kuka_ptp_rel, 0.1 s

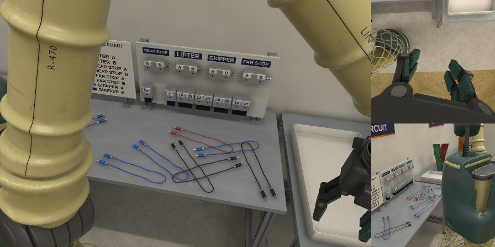R joints 166 7 -54 118 10 -49 -67, 406 -644 1210, 0 0 -100, 11 -99 0, 68. Torso joints 688. Base. Camera 3 -553 1665, 63 43 -65, 59 -81 3

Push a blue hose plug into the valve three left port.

PTP_REL {A1 -1.87, A2 -2.07, A3 1.24, A4 1.34, A5 4.05, A6 0.83, A7 -6.53}
GRIP(28.5)
